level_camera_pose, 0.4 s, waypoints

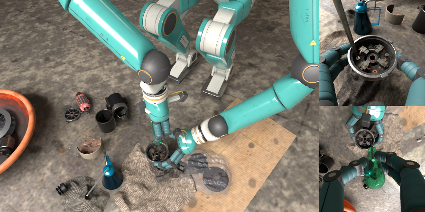R -27 581 382, -1 100 -1, 37 -1 -93, 13, tips 0 -15 145, 12 12 145, -12 18 146. L -33 766 407, -86 50 -12, -13 2 99, 72, tips 0 46 145, 12 -43 146, -12 -43 146. Camera 846, -3 78 63, 100 4 0
R493645345499600499537499407013t500500500i500500500m500500500 L492692352414550488487502599072t500500500i500500500m500500500

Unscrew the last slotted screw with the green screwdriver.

R493646346500600499594499467000t500527486i500480490m500472486 L492691352414550498499502600058t500466492i500529495m500528495
